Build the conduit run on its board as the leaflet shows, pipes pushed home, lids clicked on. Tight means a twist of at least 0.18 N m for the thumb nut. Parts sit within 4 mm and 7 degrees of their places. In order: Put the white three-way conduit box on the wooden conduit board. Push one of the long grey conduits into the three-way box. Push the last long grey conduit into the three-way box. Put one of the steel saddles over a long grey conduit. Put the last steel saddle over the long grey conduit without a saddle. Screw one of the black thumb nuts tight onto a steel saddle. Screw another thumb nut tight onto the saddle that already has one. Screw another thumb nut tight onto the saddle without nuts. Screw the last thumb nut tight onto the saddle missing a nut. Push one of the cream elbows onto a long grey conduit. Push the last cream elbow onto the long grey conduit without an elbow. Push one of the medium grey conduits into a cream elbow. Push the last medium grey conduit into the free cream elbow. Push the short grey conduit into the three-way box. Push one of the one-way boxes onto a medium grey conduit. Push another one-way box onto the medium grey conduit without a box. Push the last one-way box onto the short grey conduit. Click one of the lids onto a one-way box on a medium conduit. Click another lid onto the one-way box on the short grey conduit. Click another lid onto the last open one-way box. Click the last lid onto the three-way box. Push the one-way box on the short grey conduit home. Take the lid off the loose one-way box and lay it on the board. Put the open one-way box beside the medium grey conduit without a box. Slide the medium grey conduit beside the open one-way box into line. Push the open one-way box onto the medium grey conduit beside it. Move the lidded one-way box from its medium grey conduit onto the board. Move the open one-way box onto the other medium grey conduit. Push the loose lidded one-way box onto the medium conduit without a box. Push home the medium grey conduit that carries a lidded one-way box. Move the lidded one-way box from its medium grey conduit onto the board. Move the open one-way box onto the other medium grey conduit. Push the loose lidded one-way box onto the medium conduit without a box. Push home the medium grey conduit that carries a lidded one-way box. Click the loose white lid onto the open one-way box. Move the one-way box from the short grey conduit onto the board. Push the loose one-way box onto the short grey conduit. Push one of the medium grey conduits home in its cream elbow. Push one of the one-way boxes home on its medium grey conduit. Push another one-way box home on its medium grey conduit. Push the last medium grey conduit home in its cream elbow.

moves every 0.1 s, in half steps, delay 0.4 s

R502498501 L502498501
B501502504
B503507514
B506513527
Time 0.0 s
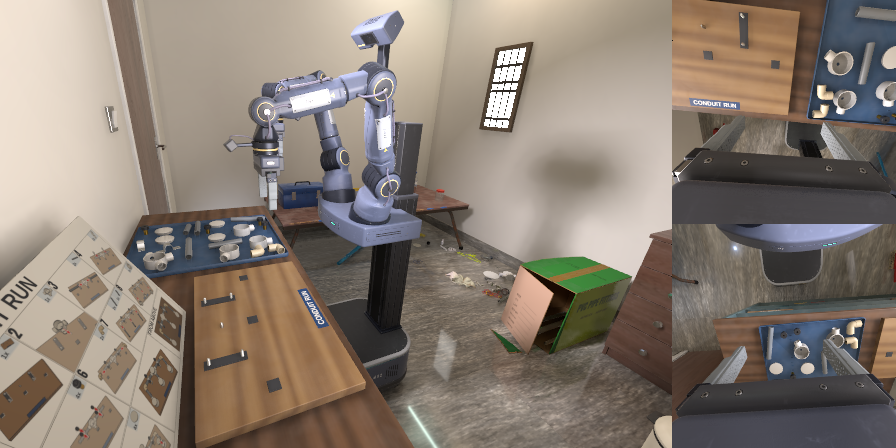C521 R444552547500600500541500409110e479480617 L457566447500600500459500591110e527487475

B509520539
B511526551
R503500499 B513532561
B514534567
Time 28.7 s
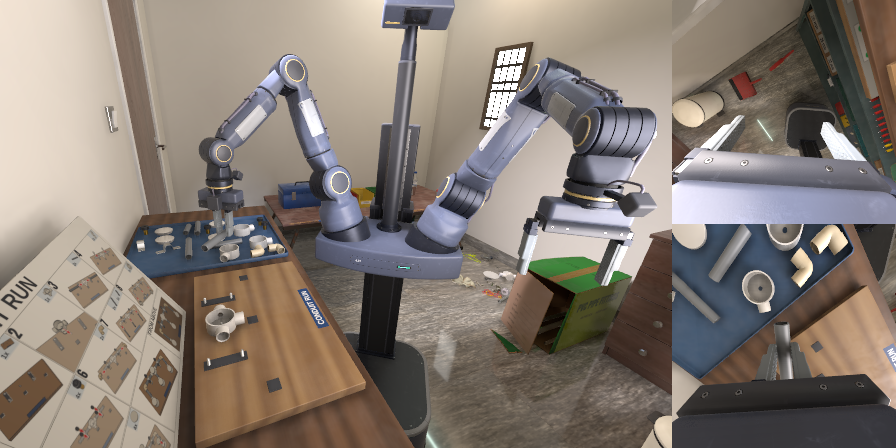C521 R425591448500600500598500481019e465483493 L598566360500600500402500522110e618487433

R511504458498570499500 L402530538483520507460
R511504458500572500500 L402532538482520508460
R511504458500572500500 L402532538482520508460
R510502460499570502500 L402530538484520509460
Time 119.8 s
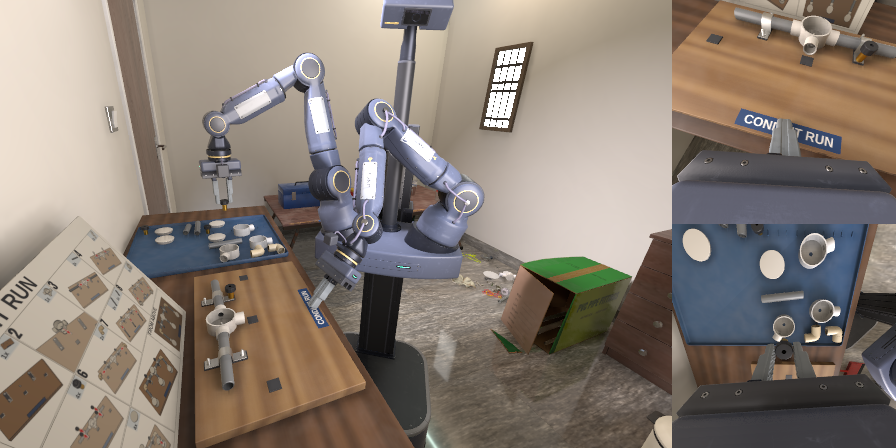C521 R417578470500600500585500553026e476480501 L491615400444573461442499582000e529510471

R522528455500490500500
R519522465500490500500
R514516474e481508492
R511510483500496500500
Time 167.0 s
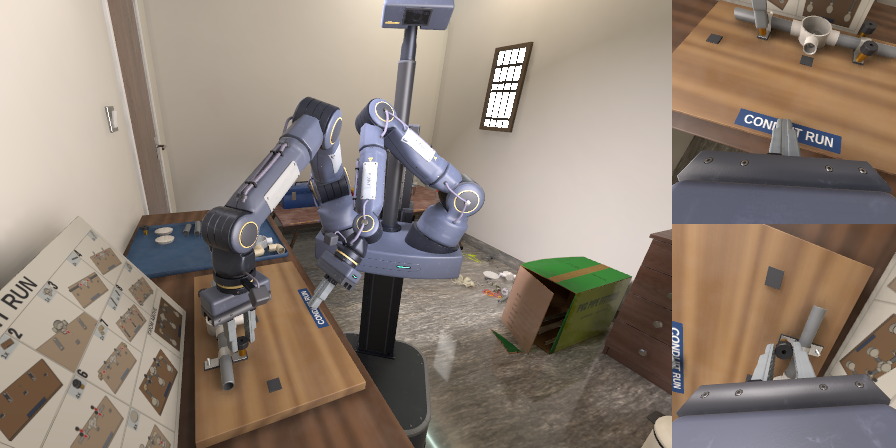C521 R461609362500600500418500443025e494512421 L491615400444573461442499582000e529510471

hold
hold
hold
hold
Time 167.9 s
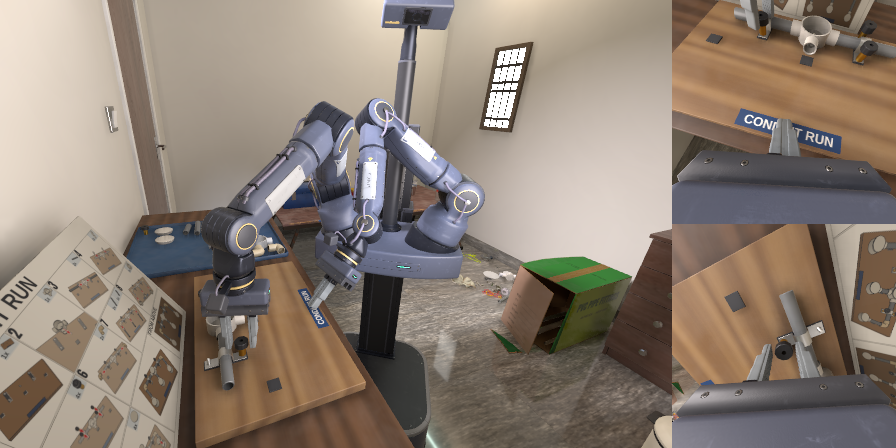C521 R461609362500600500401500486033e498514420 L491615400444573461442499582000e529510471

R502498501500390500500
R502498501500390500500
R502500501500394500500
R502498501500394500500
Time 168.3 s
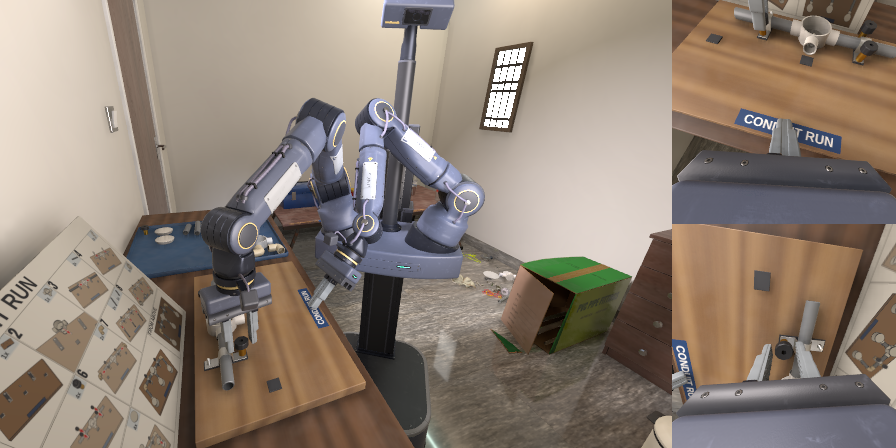C521 R461609362500600500433500426033e492511422 L491615400444573461442499582000e529510471

R502498501500392500500
R502500501500390500500
R502498501500392500500
R504498502500394500500
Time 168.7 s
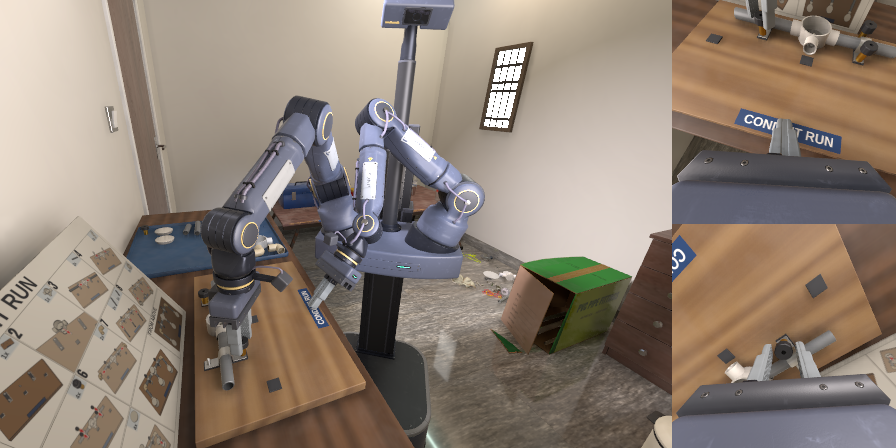C521 R461609362500600500518500402033e485510424 L491615400444573461442499582000e529510471

R504500502500392500500
R502500501500392500500
R502498501500394500500
R502498501500390500500
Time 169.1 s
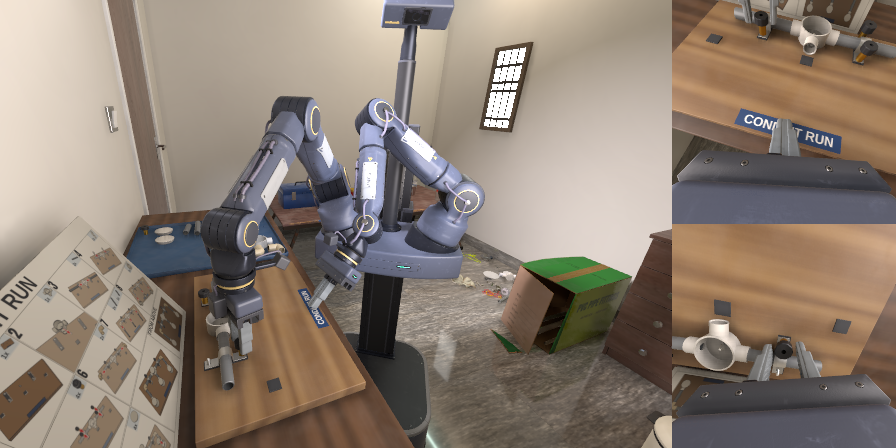C521 R461609362500600500578500437033e478510426 L491615400444573461442499582000e529510471

R502498501500390500500
R502498501500390500500
R502498501500392500500
R502500501500394500500
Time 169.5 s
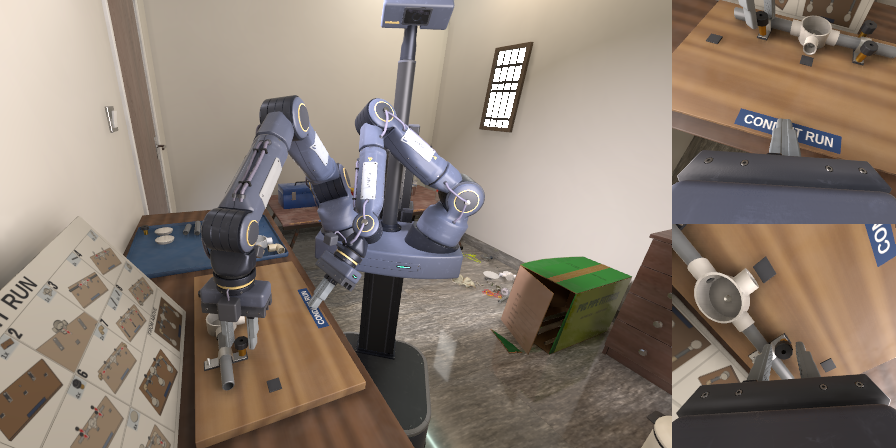C521 R461609362500600500597500523033e472510428 L491615400444573461442499582000e529510471

R502500501500394500500
R502498501500392500500
R502498501500392500500
R502500501500392500500
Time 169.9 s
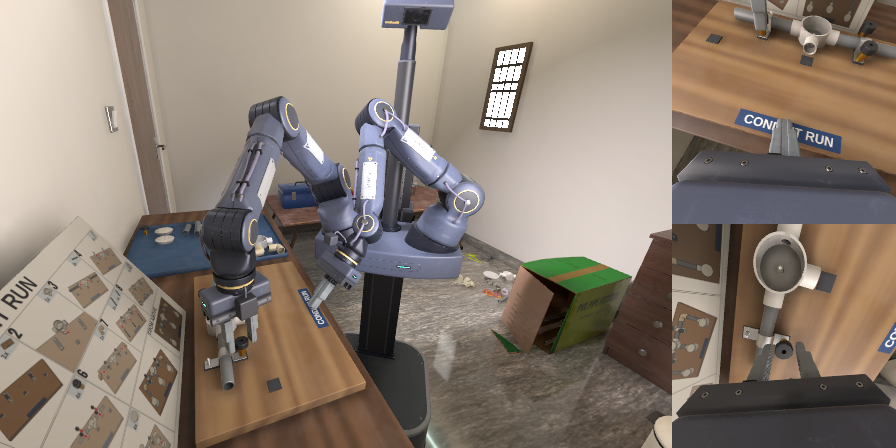C521 R461609362500600500559500581033e466512430 L491615400444573461442499582000e529510471

R502500501500390500500
R504498502500398500490
R504498502500428500500
R502500501500466500500
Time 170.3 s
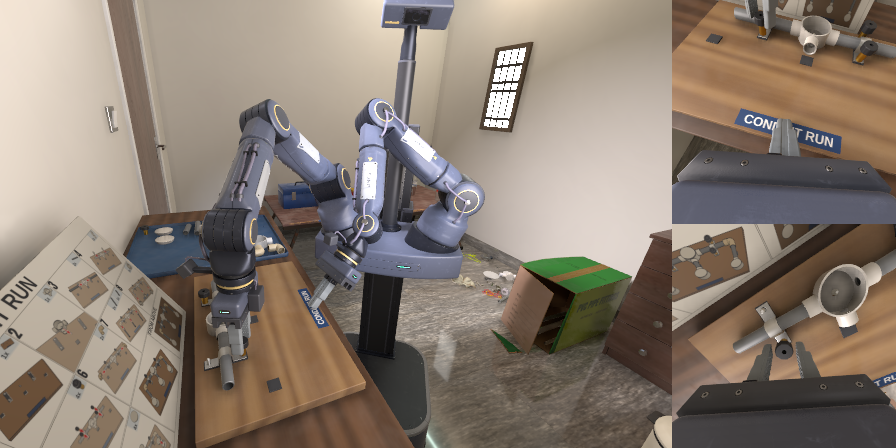C521 R461609362500600501471499596033e460515431 L491615400444573461442499582000e529510471

R502500501498528499500
R502500501499580502496
R502500501499604502500
R502500501500610500496
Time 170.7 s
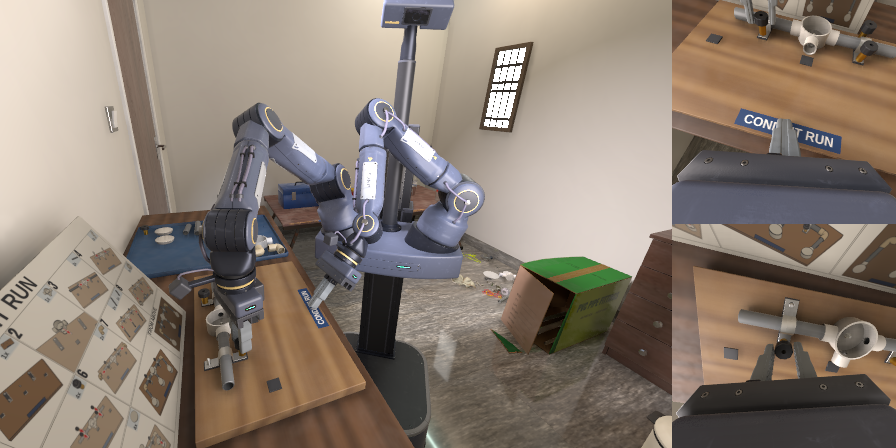C521 R461609362500600501434499575026e457516432 L491615400444573461442499582000e529510471

R502500501500610500500
R502500501500608500500
R502500501500610500500
R502500501499608502500
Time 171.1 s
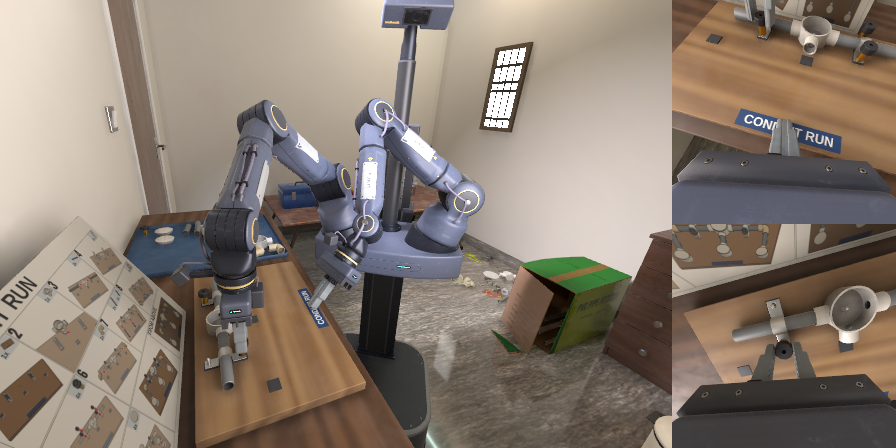C521 R461609362500600500496500600026e461514431 L491615400444573461442499582000e529510471

R502500501499608502500
R502500501500608500500e534492491
R502500501500608500500
R502500501499606502500
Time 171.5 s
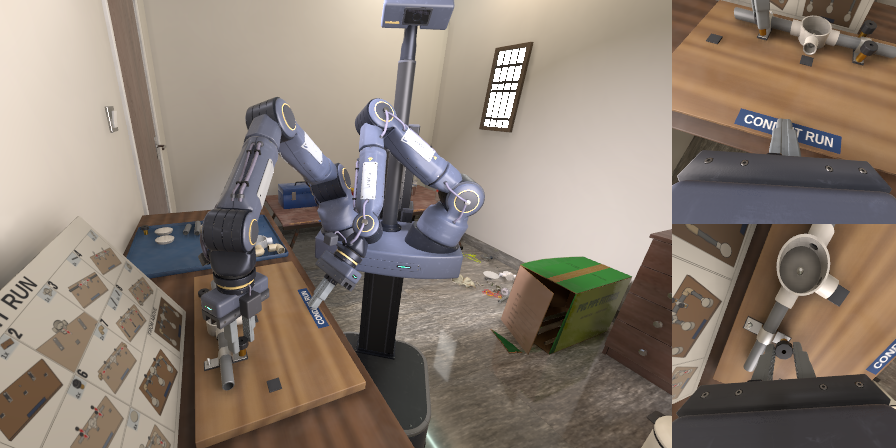C521 R461609362500600500577500564026e467512429 L491615400444573461442499582000e529510471

R504500502500608500500
R504500502500608500500
R504500502500608500500
R504500502500608500500
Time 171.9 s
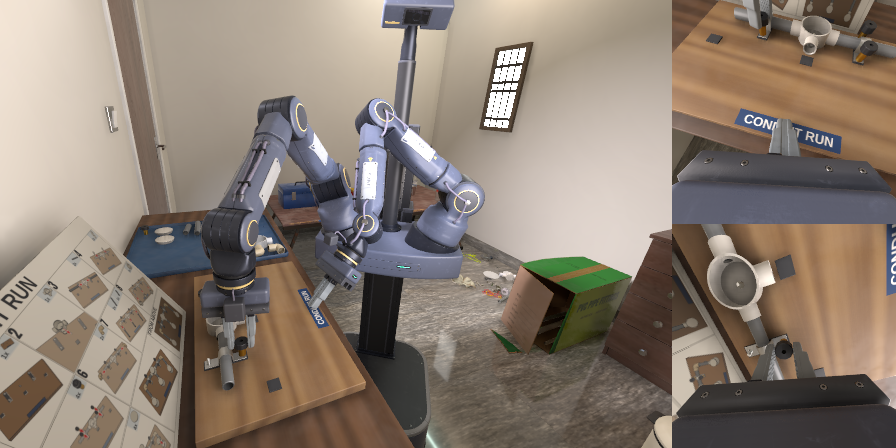C521 R461609362500600500599500488026e473510428 L491615400444573461442499582000e529510471

R504500502500606500500
R504500502500606500500
R504500502500608500500
R504500502500610500500
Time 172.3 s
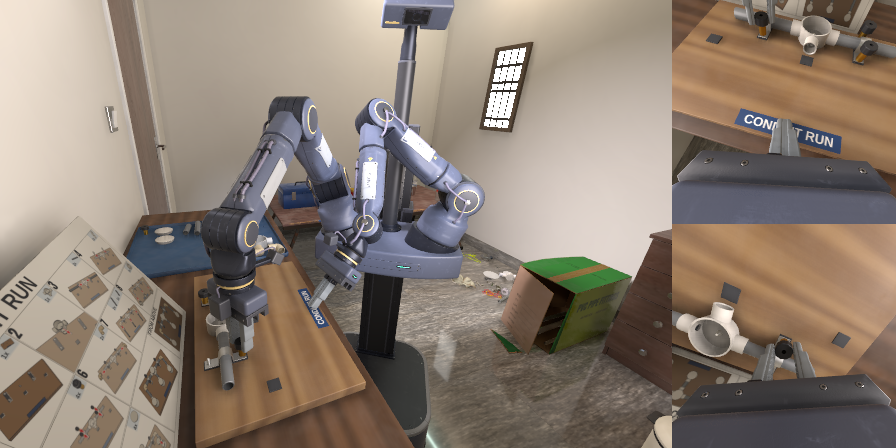C521 R461609362500600500567500426026e480510426 L491615400444573461442499582000e529510471

R504500502500606500500
R504500502500608500500
R504500502500610500500
R504500502500610500500
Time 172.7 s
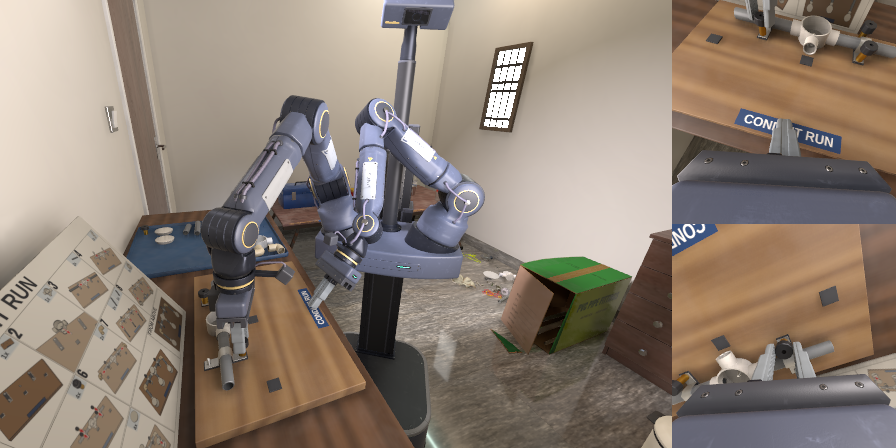C521 R461609362500600500493500400026e486510424 L491615400444573461442499582000e529510471

R502500501500610500500
R502500501500604500510
R502500501500574500508
R502500501500542500500
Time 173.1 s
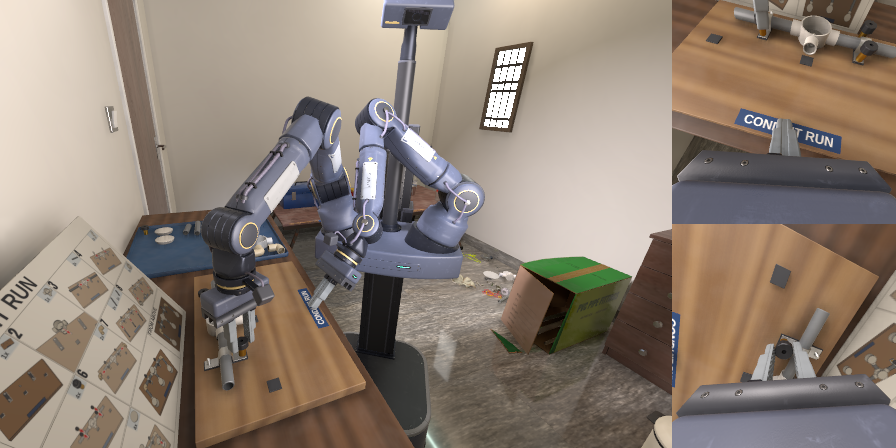C521 R461609362500600500417500445026e493512422 L491615400444573461442499582000e529510471

R502500501500518500500
R502498501
hold
hold
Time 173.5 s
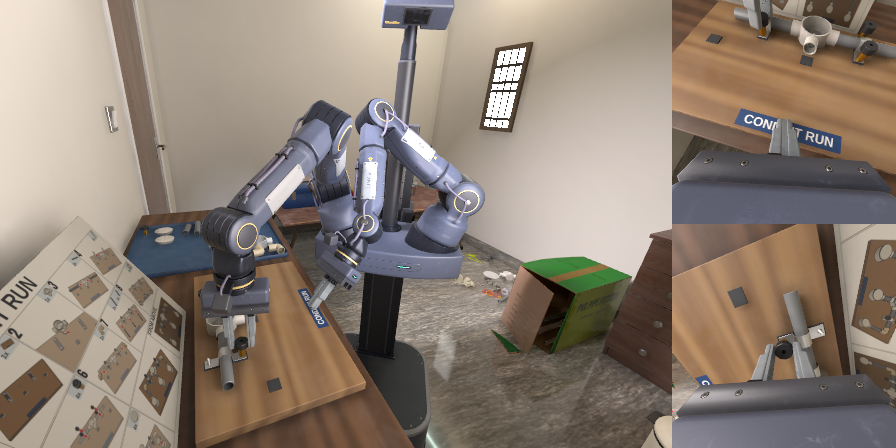C521 R461609362500600500401500489034e497513420 L491615400444573461442499582000e529510471

hold
hold
R502500501500454500500
R502500501500410500500
R500498500500392500500
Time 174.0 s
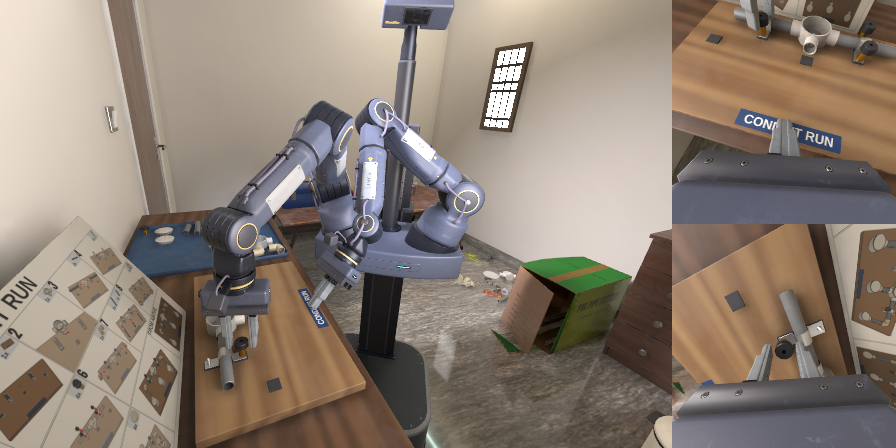C521 R461609362500600500401500490034e497513420 L491615400444573461442499582000e529510471

R502496501500390500500
R502498501500392500500
R502498501500392500500
R502500501500392500500
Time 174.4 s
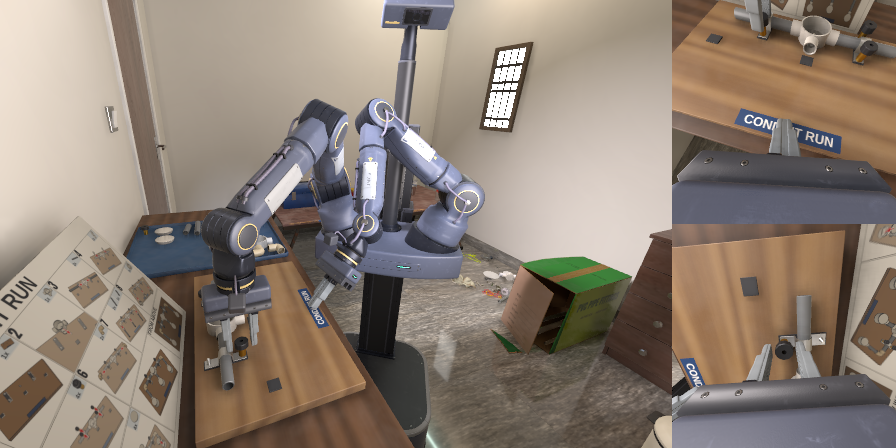C521 R461609362500600500420500440034e493512422 L491615400444573461442499582000e529510471

R502498501500394500500
R502498501500394500500
R502498501500392500500
R502500501500394500500
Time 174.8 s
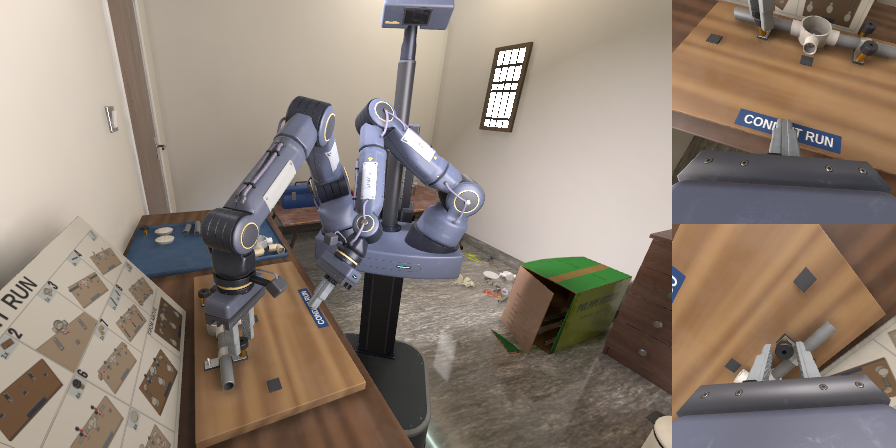C521 R461609362500600500488500401034e486510424 L491615400444573461442499582000e529510471

R502500501500390500500e478502506
R502498501500390500500
R504498502500392500500
R502498501500392500500
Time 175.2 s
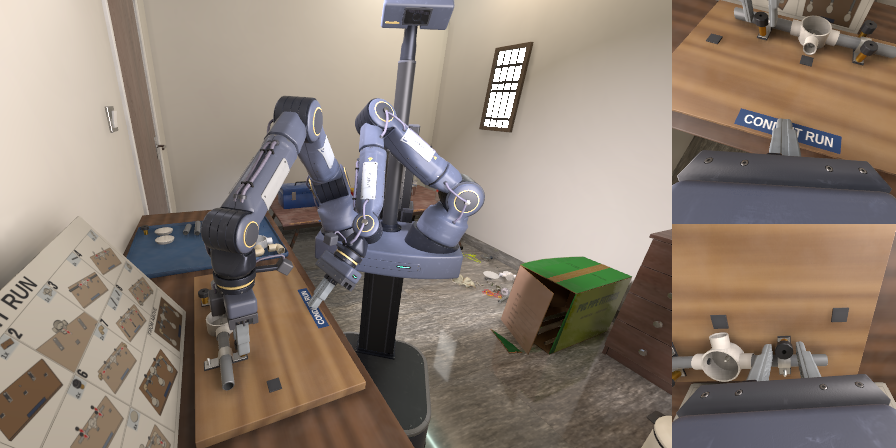C521 R461609362500600500563500422034e479510426 L491615400444573461442499582000e529510471

R502500501500394500500
R502500501500394500500
R504498502500392500500
R502498501500392500500
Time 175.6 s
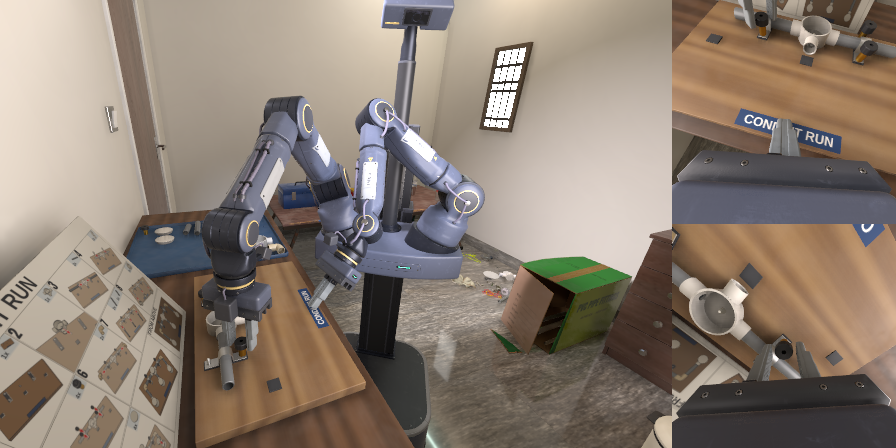C521 R461609362500600500600500504034e474510428 L491615400444573461442499582000e529510471

R502498501500392500500
R502498501499394502500
R502498501499392502500
R502500501500392500500
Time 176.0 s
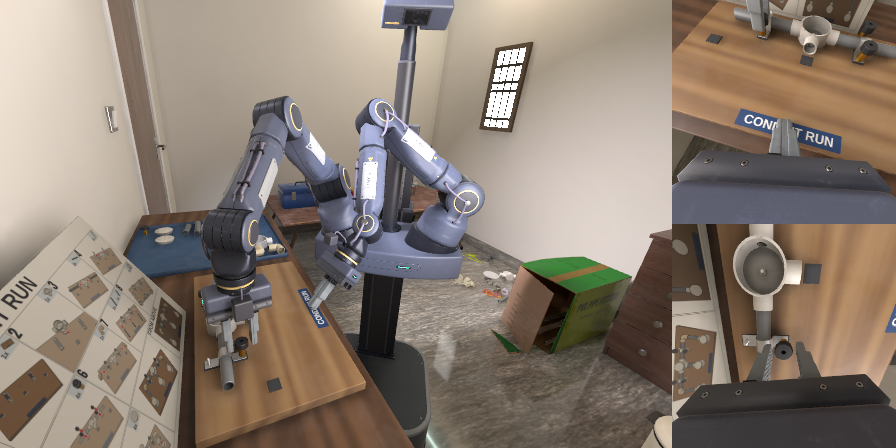C521 R461609362500600500566500575034e468512429 L491615400444573461442499582000e529510471

R502500501500394500500
R503500499500392500500
R504498500500400500489
R502498501500424500500
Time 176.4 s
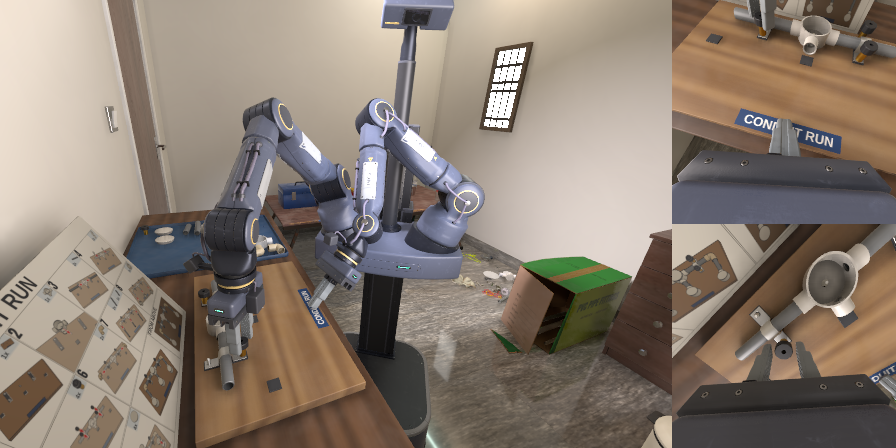C521 R461609362500600500502500600034e462513431 L491615400444573461442499582000e529510471

R502498501500466500500
R502500501500526500500
R504500502500580500500
R502500501500604500500
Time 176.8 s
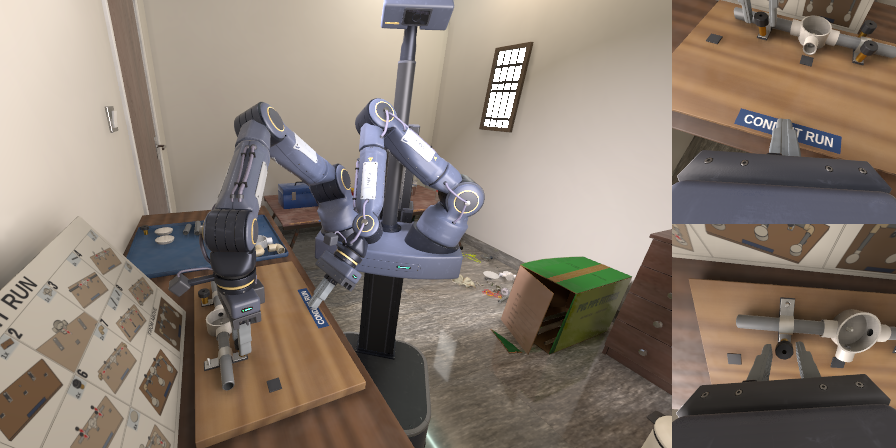C521 R461609362500600500436500577034e457516432 L491615400444573461442499582000e529510471

R502500501500608500500
R502500501500608500496
R502500501500608500500
R502500501500606500500
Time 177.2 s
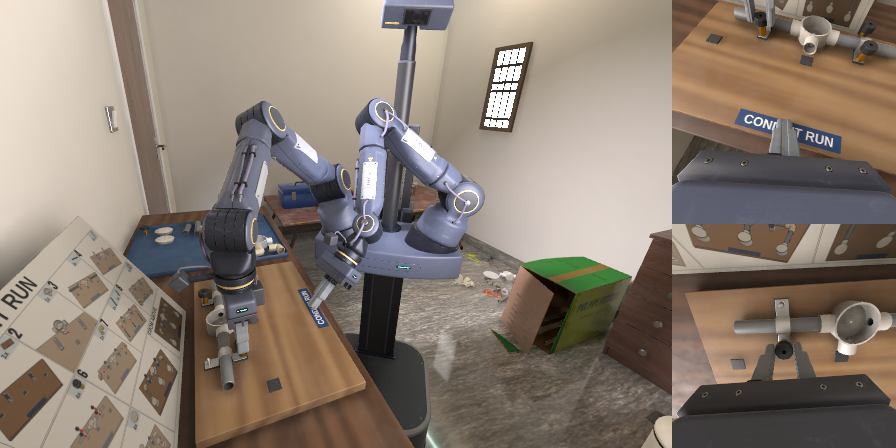C521 R461609362500600500476500597026e460514431 L491615400444573461442499582000e529510471

R502500501500606500500
R502500501502608501500
R502500501502608501500
R502500501500608500500
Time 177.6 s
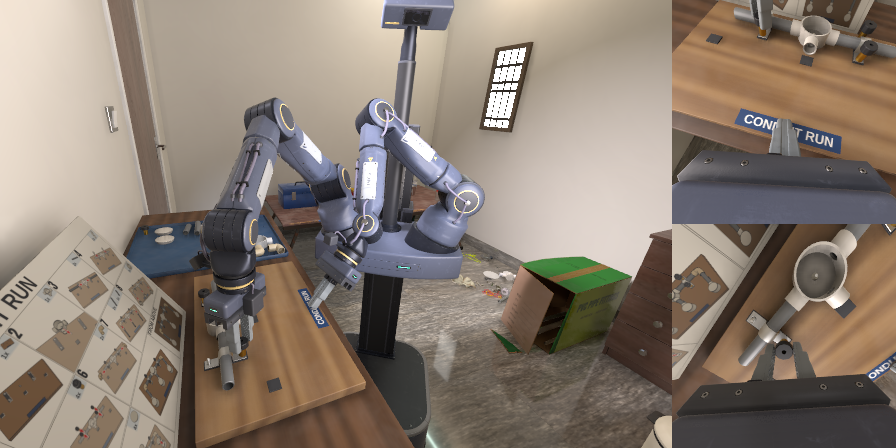C521 R461609362500600500562500578026e466512430 L491615400444573461442499582000e529510471

R502500501499608502500
R502500501499606502500
R502500501500606500500
R502500501500606500500
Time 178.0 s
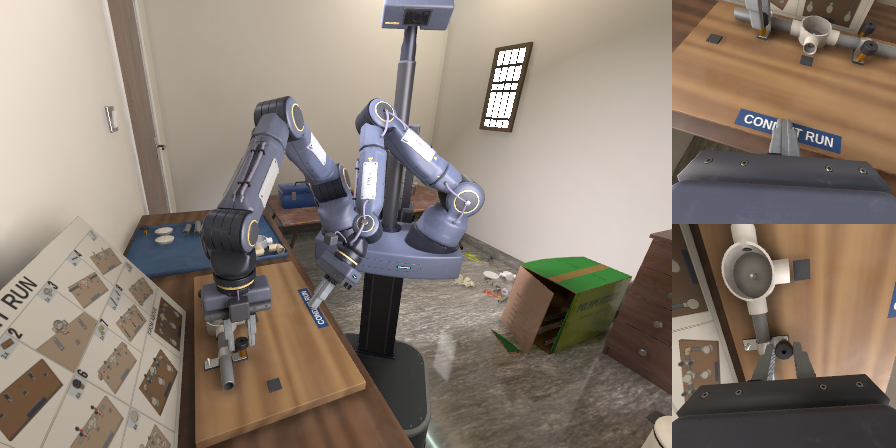C521 R461609362500600500598500518026e471511428 L491615400444573461442499582000e529510471

R502500501500606500500
R502500501500610500500
R502500501500610500500
R502500501499608502500
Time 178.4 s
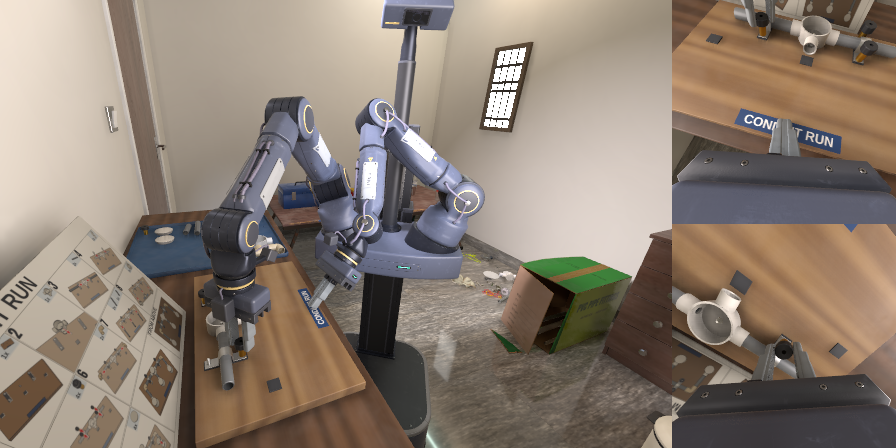C521 R461609362500600500575500434026e477510426 L491615400444573461442499582000e529510471

R502500501499606502500
R502500501500608500500
R502500501500608500500
R502500501500608500500
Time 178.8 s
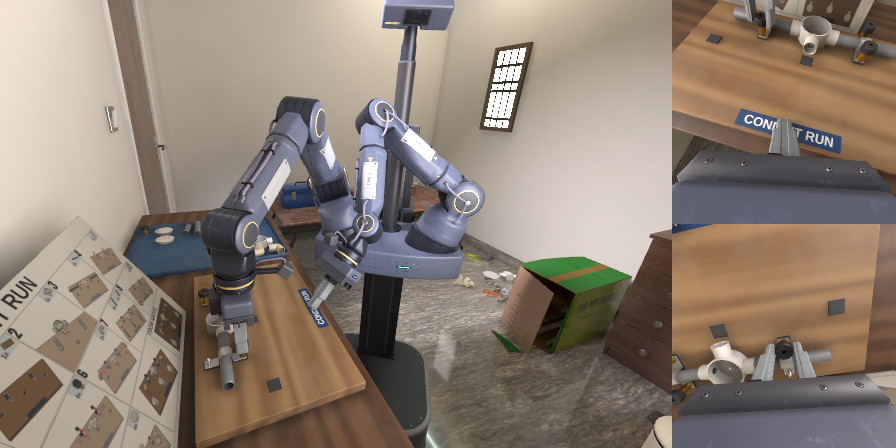C521 R461609362500600500514500401026e484510425 L491615400444573461442499582000e529510471

R502500501500610500500
R502500501500608500500e538512489
R502500501502604501510
R502500501502572501508
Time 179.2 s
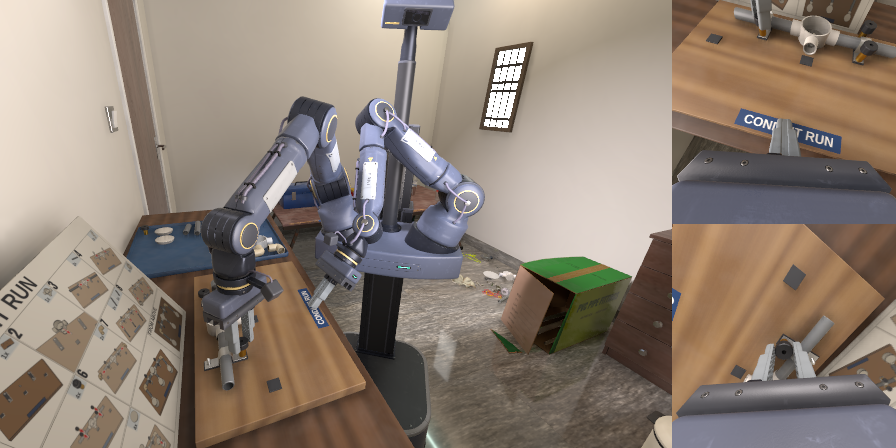C521 R461609362500600500437500422026e491511423 L491615400444573461442499582000e529510471

R502500501500540500500
R502500501499518502500
hold
hold
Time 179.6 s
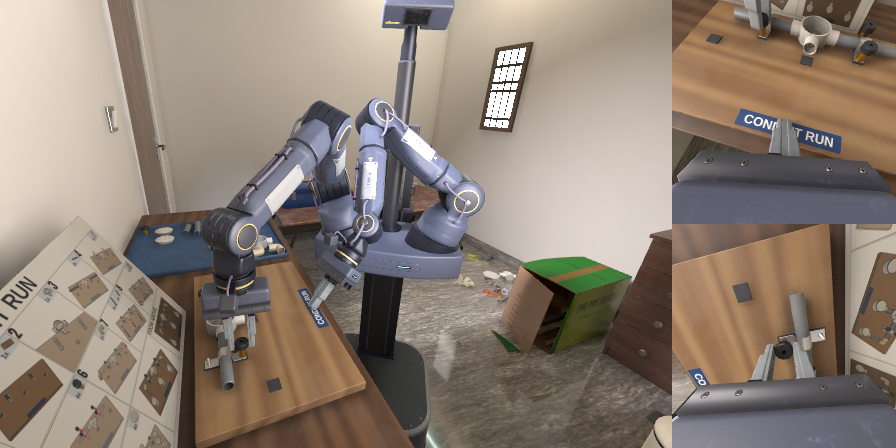C521 R461609362500600500402500482028e497514420 L491615400444573461442499582000e529510471

hold
hold
hold
R502498501500454500500
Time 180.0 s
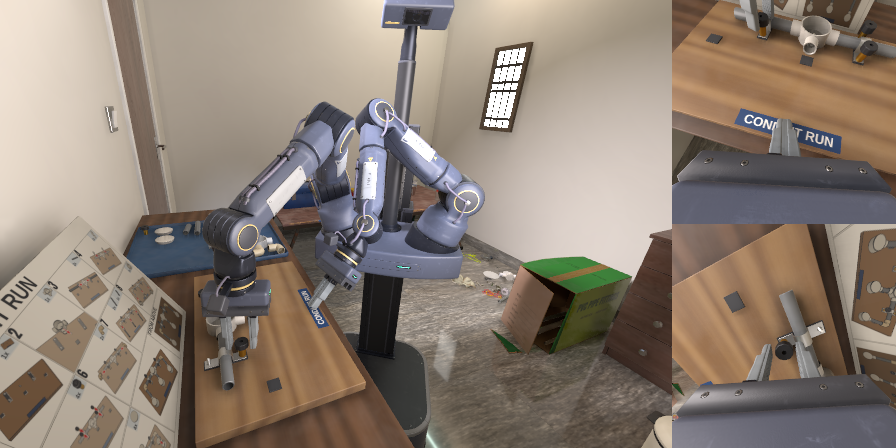C521 R461610362500600500401500490034e498514420 L491615400444573461442499582000e529510471

R502498501500410500500
R502498501500394500500
R502498501500390500500
R502498501500392500500
R502498501500392500500
R504500502500392500500
